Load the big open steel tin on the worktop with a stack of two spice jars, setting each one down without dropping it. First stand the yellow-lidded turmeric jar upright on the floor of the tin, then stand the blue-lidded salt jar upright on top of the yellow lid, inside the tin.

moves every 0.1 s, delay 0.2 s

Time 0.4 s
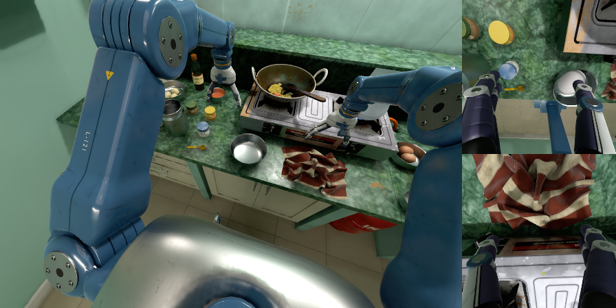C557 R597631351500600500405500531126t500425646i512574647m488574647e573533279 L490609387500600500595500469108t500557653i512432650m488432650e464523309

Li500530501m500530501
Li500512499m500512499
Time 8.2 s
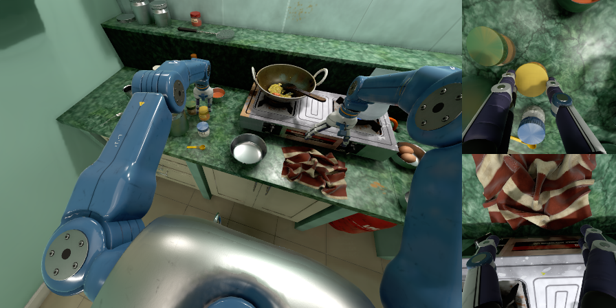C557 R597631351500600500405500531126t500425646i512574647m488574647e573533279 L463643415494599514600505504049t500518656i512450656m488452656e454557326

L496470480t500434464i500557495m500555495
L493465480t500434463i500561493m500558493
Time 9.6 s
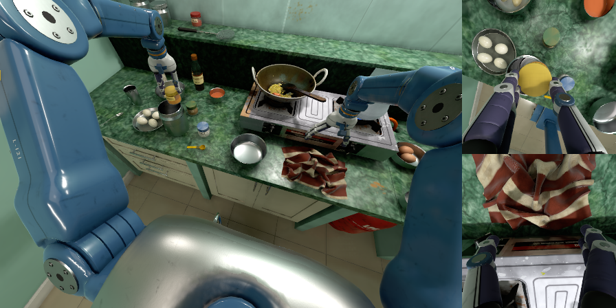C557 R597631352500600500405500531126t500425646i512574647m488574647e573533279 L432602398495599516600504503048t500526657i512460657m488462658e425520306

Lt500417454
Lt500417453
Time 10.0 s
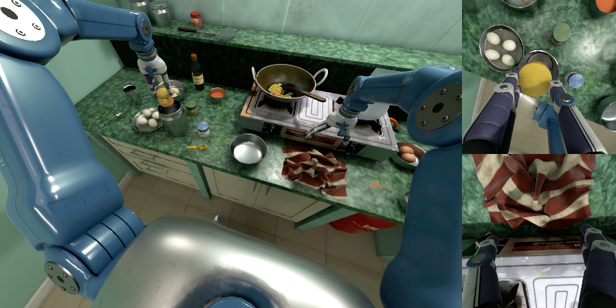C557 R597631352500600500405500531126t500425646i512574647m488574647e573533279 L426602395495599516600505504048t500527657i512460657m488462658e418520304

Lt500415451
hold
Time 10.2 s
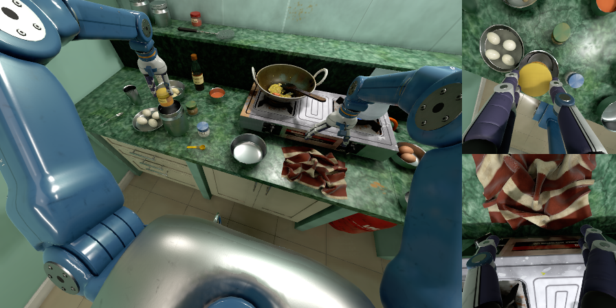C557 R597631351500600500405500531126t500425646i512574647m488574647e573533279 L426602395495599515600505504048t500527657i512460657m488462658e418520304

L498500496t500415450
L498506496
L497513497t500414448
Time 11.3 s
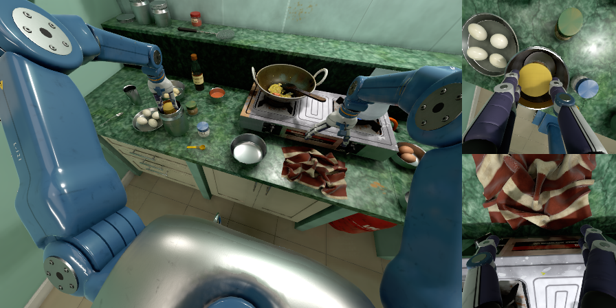C557 R597631352500600500405500531126t500425646i512574647m488574647e573533279 L425623395495599515600505504048t500527657i512460657m488462658e418526309

L494526497
L495522497
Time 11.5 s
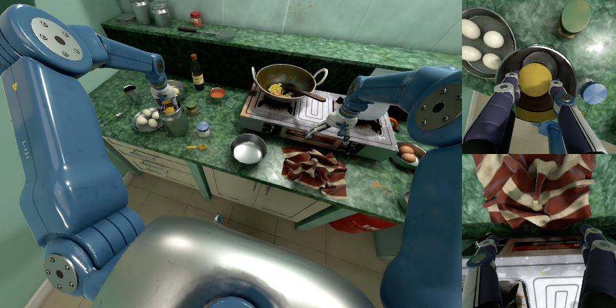C557 R597631352500600500405500531126t500425646i512574647m488574647e573533279 L425630395495599515600505504048t500527657i512460657m488462658e419529311

L496516496
L497512496
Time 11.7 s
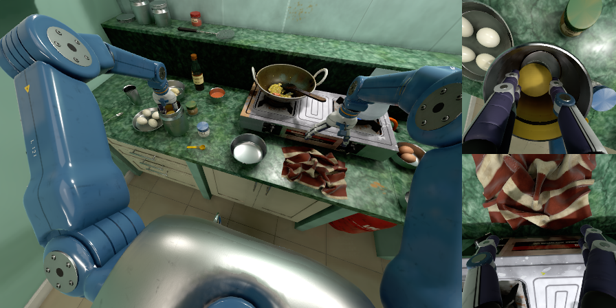C557 R597631351500600500405500531126t500425646i512574647m488574647e573533279 L424636395495599515600505504048t500527657i512460657m488462658e419533313

L497508496
L497504496
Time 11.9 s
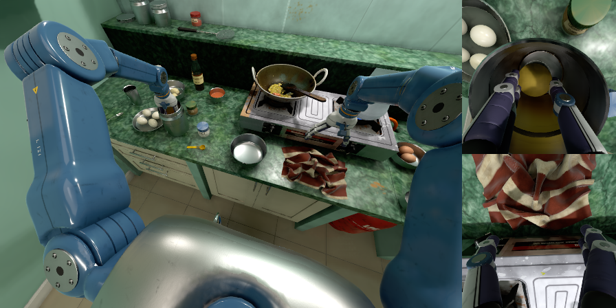C557 R597631351500600500405500531126t500425646i512574647m488574647e573533279 L424640395495599515600505504048t500527657i512460657m488462658e420535315

L497502496
L498500496
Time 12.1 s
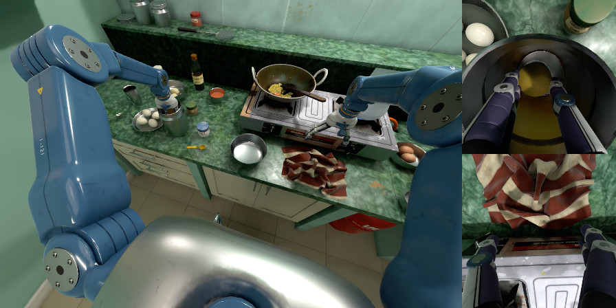C557 R597631352500600500405500531126t500425646i512574647m488574647e573533279 L424642395495599515600505504048t500527657i512460657m488462658e420536316

L498499496
hold
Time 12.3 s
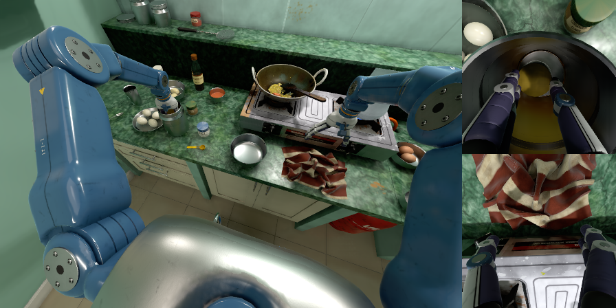C557 R597631352500600500405500531126t500425646i512574647m488574647e573533279 L424642396495599515600505504048t500527657i512460657m488462658e420537316

hold
Lt500434473i500523499m500521499
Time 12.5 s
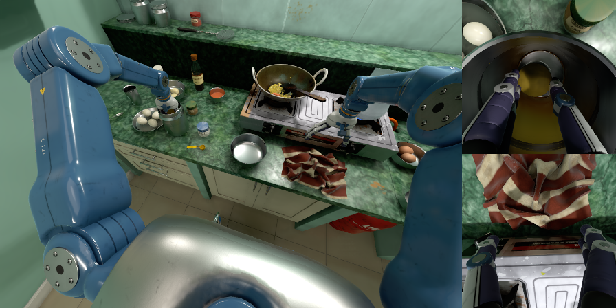C557 R597631352500600500405500531126t500425646i512574647m488574647e573533279 L424643396495599515600505504048t500527657i512460657m488462658e420537316

Lt500472496i500498500m500498500
Lt500504500
Lt500513501m499509501
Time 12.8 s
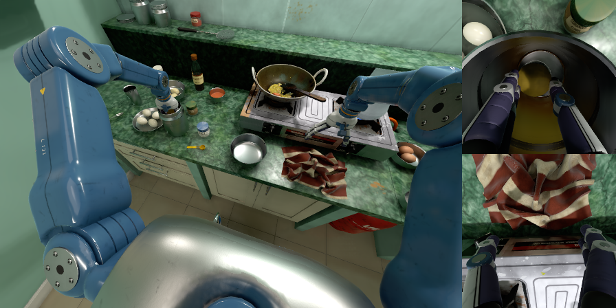C557 R597631352500600500405500531126t500425646i512574647m488574647e573533279 L424643396495599515600505504049t500523656i512455657m488458657e420537316

Li500512502m499514502
Lt500504500i501506501m499508501
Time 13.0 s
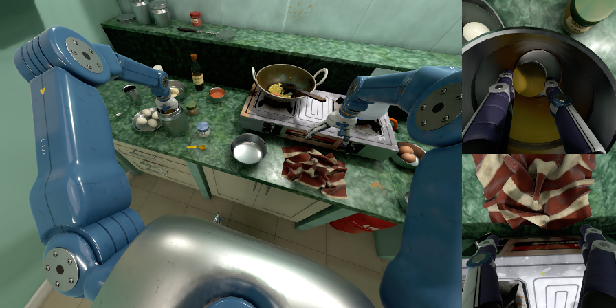C557 R597631351500600500405500531126t500425646i512574647m488574647e573533279 L424643396495599515600505504054t500522656i512451656m488453657e420537316

hold
hold
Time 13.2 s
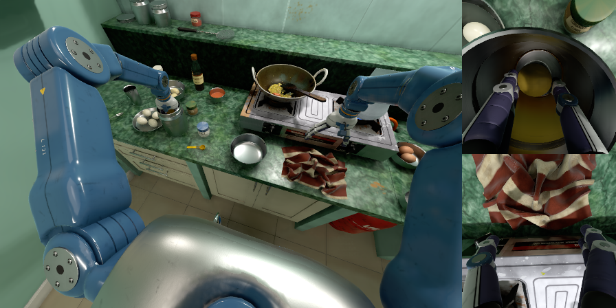C557 R597631352500600500405500531126t500425646i512574647m488574647e573533279 L424643396495599515600505504055t500531657i512457657m488460657e420537316

hold
hold
hold
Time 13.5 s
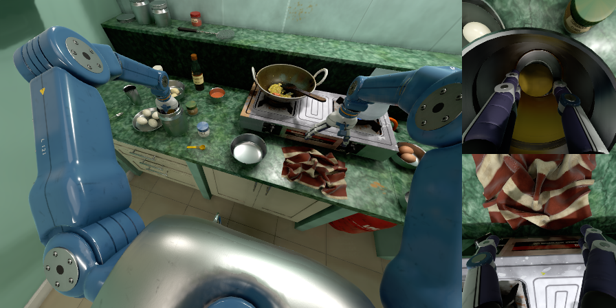C557 R597631352500600500405500531126t500425646i512574647m488574647e573533279 L424643396495599515600505504054t500532657i512459657m488462658e420537316

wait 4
Lt500453490i500525499m500526498
Lt500417462i500529499m500530498
Lt500415456i500531498m500531497
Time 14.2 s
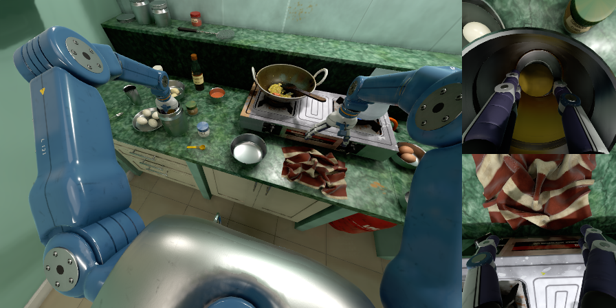C557 R597631352500600500405500531126t500425646i512574647m488574647e573533279 L424643396495599515600505504054t500532657i512459657m488462658e420537316

Lt500420458i500545494m500537496
Lt500422459i500550493m500541495
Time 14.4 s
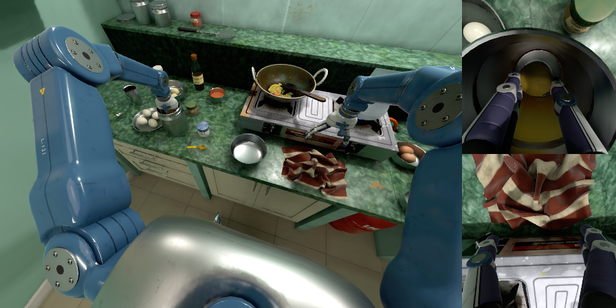C557 R597631352500600500405500531126t500425646i512574647m488574647e573533279 L424642396495599516600505504049t500526657i512459657m488461657e420537316

L497499496t500420456i500553491m500544494
Li500556489m500547492
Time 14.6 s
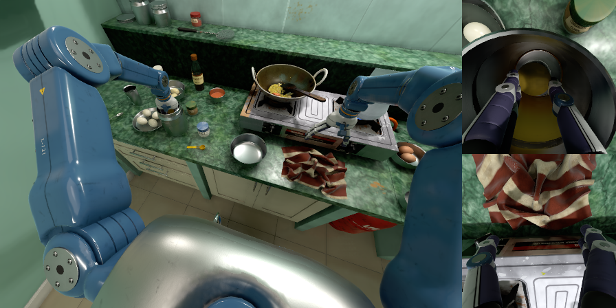C557 R597631352500600500405500531126t500425646i512574647m488574647e573533279 L424642396495599516600505504049t500525657i512458657m488460657e420537316

Lt500418455i500559487m500550490
Lt500418454i500562485m500553489
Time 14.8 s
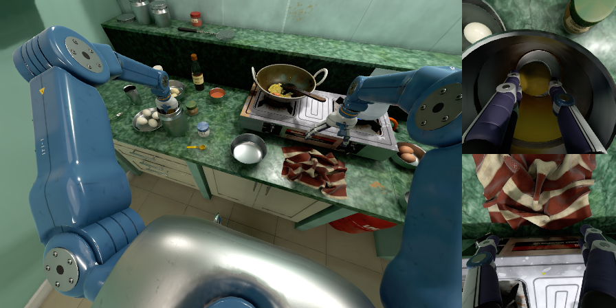C557 R597631352500600500405500531126t500425646i512574647m488574647e573533279 L424642396495599516600505503049t500526657i512459657m488461657e420537316

Lt500418453i500566483m500556486
Lt500417452i500568481m500557486
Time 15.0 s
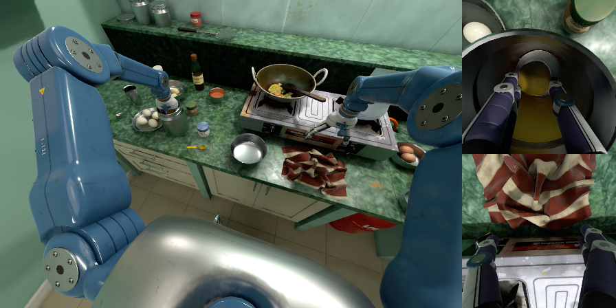C557 R597631352500600500405500531126t500425646i512574647m488574647e573533279 L424642396495599515600505504048t500525657i512458657m488462658e420537316

Lt500416451i500570480m500559484
Lt500431470i500540496m500537495
Lt500467493i500498500m500498500
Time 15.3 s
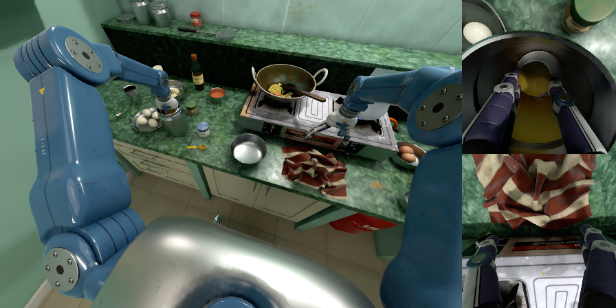C557 R597631352500600500405500531126t500425646i512574647m488574647e573533279 L424642396495599515600505504048t500526657i512459657m488462658e420537316

Lt500503500
Lt500510500m499504500
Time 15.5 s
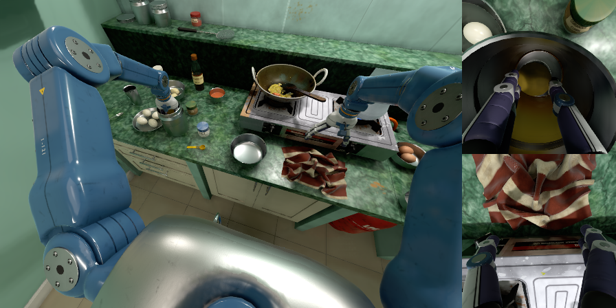C557 R597631352500600500405500531126t500425646i512574647m488574647e573533279 L424642396495599515600505504049t500525657i512457657m488461658e420537316

Li500510501m500512501
Lt500505500i500504501m499508501
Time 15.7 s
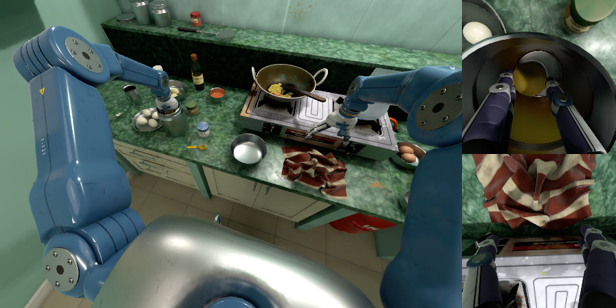C557 R597631352500600500405500531126t500425646i512574647m488574647e573533279 L424643395495599515600505504053t500522656i512451656m488453657e420537316

hold
hold
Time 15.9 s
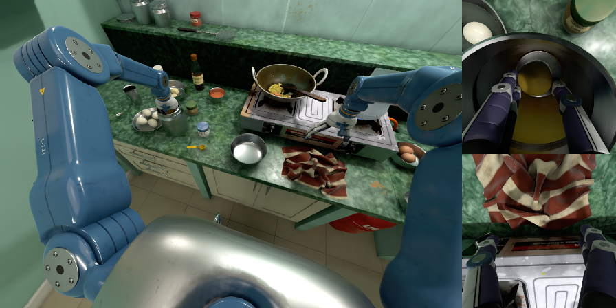C557 R597631352500600500405500531126t500425646i512574647m488574647e573533279 L424642396495599515600505504054t500531656i512458657m488462658e420537316

hold
hold
hold
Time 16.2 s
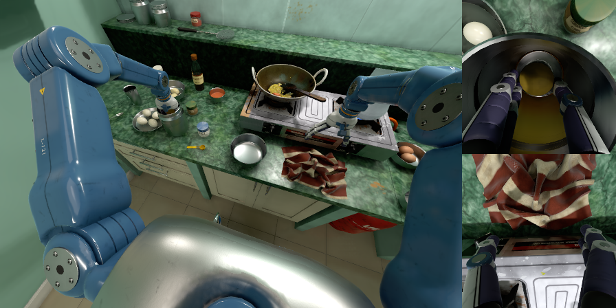C557 R597631352500600500405500531126t500425646i512574647m488574647e573533279 L424642396495599515600505504055t500532657i512457657m488463658e420537316

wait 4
Lt500453490i500528500m500523499
Lt500419464m500526498
Lt500419461i500524500m500529497
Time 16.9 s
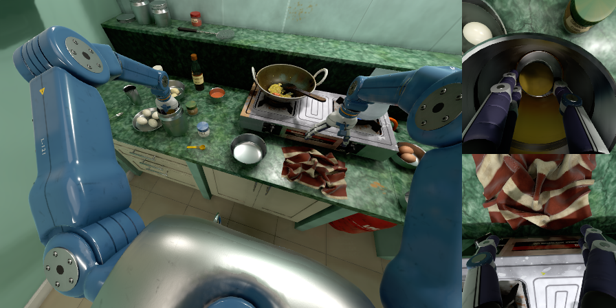C557 R597631352500600500405500531126t500425646i512574647m488574647e573533279 L424642396495599515600505504055t500532657i512457657m488463658e420537316

Lt500424462i500529499m500535497
Lt500428463i500535499m500541496
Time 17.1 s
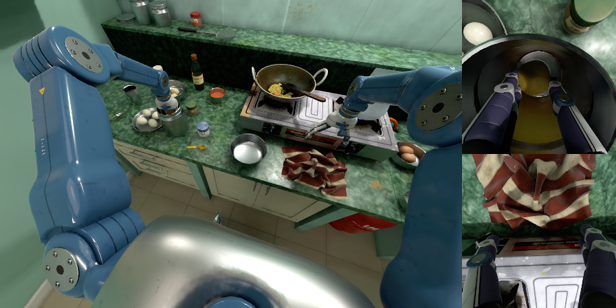C557 R597631352500600500405500531126t500425646i512574647m488574647e573533279 L424642396495599516600505504049t500522656i512455657m488459657e420537316

Lt500427461i500540498m500545495
Li500546496m500549493
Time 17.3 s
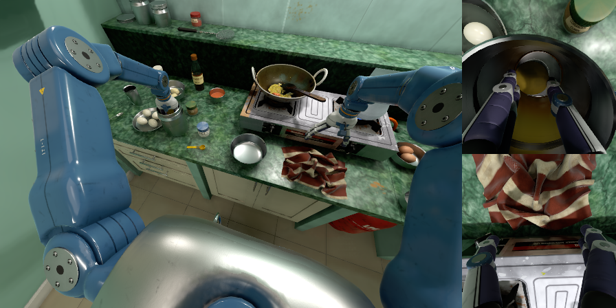C557 R597631352500600500405500531126t500425646i512574647m488574647e573533279 L424642396495599515600505504048t500521656i512454657m488457657e420537316

Lt500426460i500549495m500552492
Lt500426459i500553493m500555490
Lt500424457i500557491m500558488
Lt500425458i500560489m500560487
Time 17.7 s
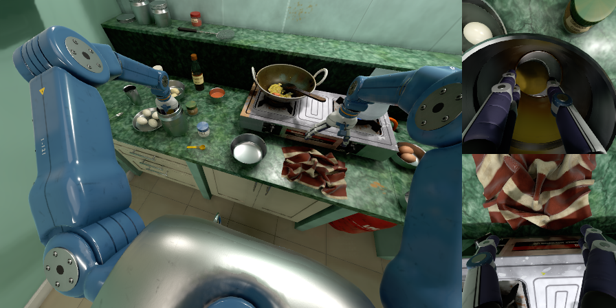C557 R597631352500600500405500531126t500425646i512574647m488574647e573533279 L424642396495599515600505504048t500521656i512454657m488458657e420537316

Lt500424456i500564487m500563485
Li500567485m500565483
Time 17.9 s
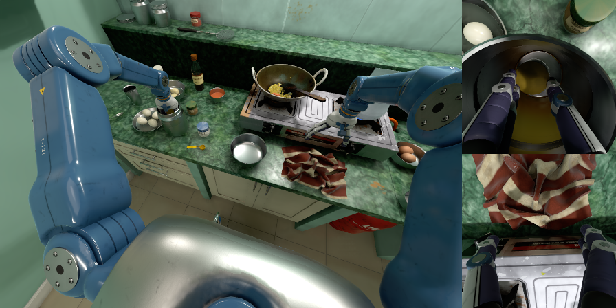C557 R597631352500600500405500531126t500425646i512574647m488574647e573533279 L424642396495599515600505504048t500521656i512454657m488458657e420537316

Lt500423455i500571483m500567482
Lt500433468i500551493m500548492
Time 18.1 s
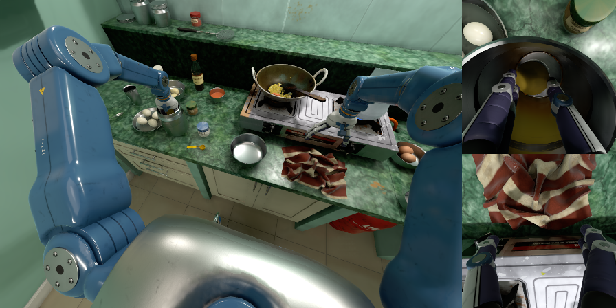C557 R597631352500600500405500531126t500425646i512574647m488574647e573533279 L424642396495599515600505504048t500522656i512455657m488459657e420537316

Lt500467492i500496499m500497500
Lt500502500m500496500
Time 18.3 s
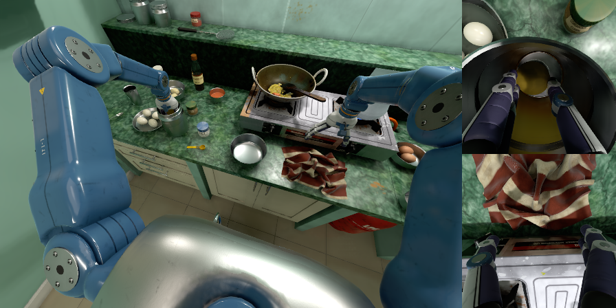C557 R597631352500600500405500531126t500425646i512574647m488574647e573533279 L424642396495599515600505504048t500523656i512456657m488460658e420537316

Lt500507501i500501500m499501500
Lt500511501i500509502m500511501
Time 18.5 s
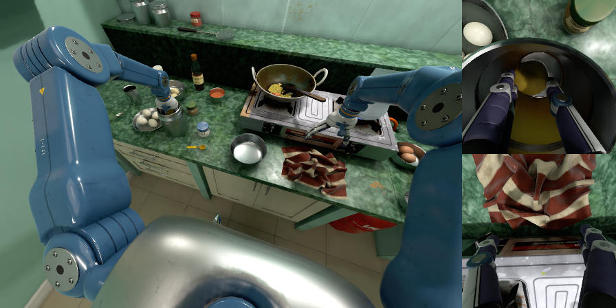C557 R597631352500600500405500531126t500425646i512574647m488574647e573533279 L424642395495599515600505504050t500517656i512448656m488452656e420537316

Lt500505500i500504501m499507501
hold
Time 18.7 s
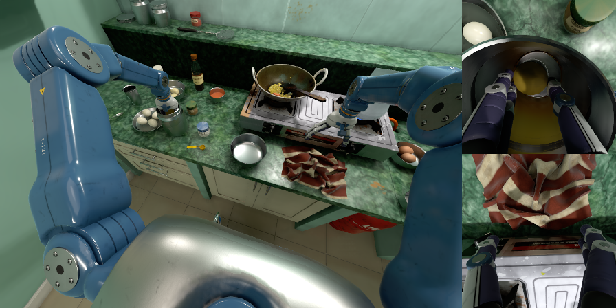C557 R597631351500600500405500531126t500425646i512574647m488574647e573533279 L424643395495599515600505504054t500524657i512451656m488455657e420537316

Lm500499500
Lt500499500
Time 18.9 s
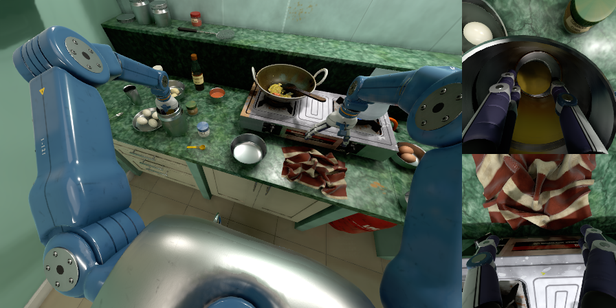C557 R597631352500600500405500531126t500425646i512574647m488574647e573533279 L424642396495599515600505504055t500528657i512453657m488460658e420537316

Lt500501500
Lt500502500m500499500
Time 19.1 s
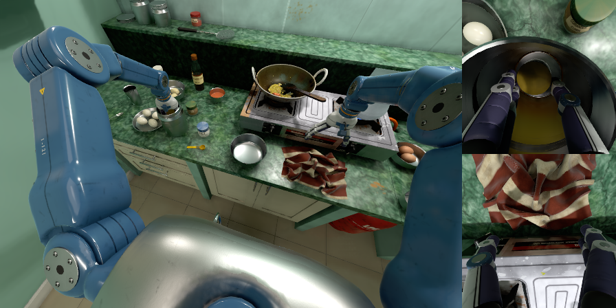C557 R597631352500600500405500531126t500425646i512574647m488574647e573533279 L424642396495599515600505504055t500528657i512453657m488459657e420537316

hold
Lt500502500
Lt500502500
L497494496
L497490496
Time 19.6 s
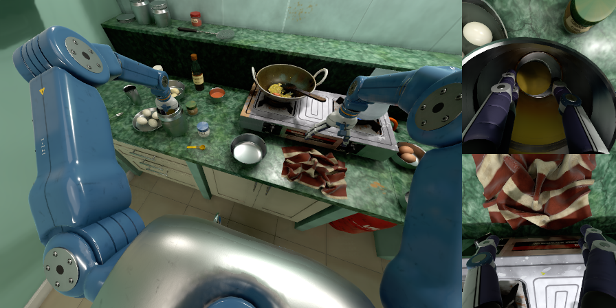C557 R597631352500600500405500531126t500425646i512574647m488574647e573533279 L424642396495599515600505504057t500530657i512453657m488458657e420537316

L497485496
L497483496
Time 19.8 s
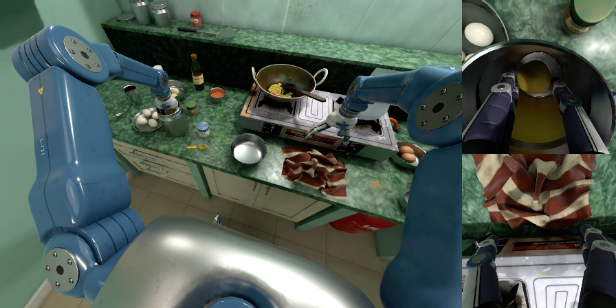C557 R597631351500600500405500531126t500425646i512574647m488574647e573533279 L424641396495599515600505503058t500531657i512453657m488458657e420536316

L498488496
hold
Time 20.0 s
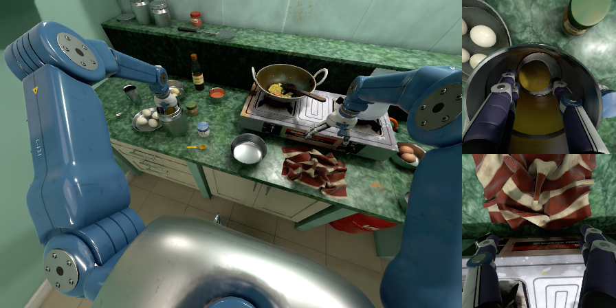C557 R597631352500600500405500531126t500425646i512574647m488574647e573533279 L424638396495599516600505503059t500531657i512453657m488458657e419535315

Lt500501500
L497499496t500502500
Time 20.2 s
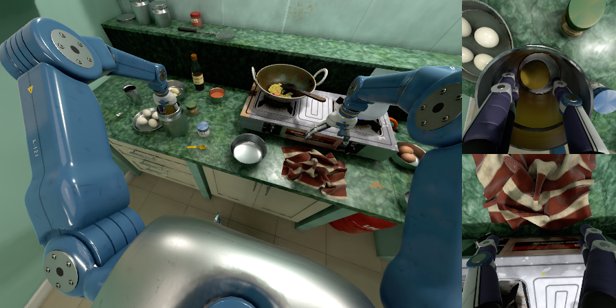C557 R597631352500600500405500531126t500425646i512574647m488574647e573533279 L424636396495599516600505504059t500531657i512453657m488458657e419534314

L497497496t500477498i500530500m500530499
L497489496t500433477
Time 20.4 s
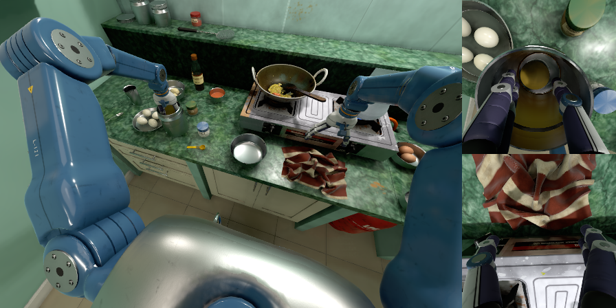C557 R597631352500600500405500531126t500425646i512574647m488574647e573533279 L424636396495599515600505504059t500531657i512453657m488458657e419534314

L498479496t500425467
L499469495t500447473i500513499m500515498
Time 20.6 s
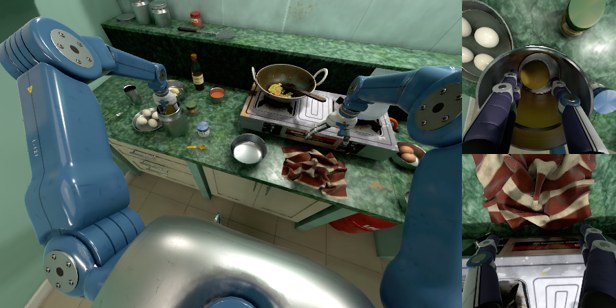C557 R597631351500600500405500531126t500425646i512574647m488574647e573533279 L424636396495599515600505504038t500522656i512465658m488469658e419534314

L501461494t500476483i500510499m500506499
L503458494t500482487
